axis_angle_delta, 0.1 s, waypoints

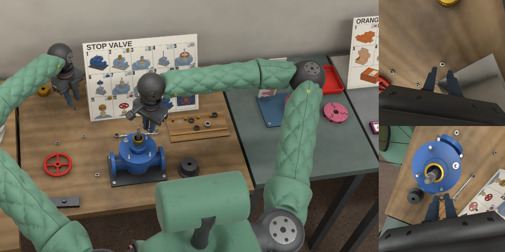R 617 -26 960, 0 0 -100, 77 64 0, 15. L 900 190 834, -17 -12 -98, 56 -83 0, 25. Base. Camera -459 309 2437, 56 -25 -79, -29 -95 10

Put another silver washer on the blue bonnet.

right position: -0.7 1.2 -0.5; rotation: -0.01 0.01 -1.00 5.0; gripper: 1.0
left position: 0.0 -0.1 0.0
base: 0.0 0.0 0.0
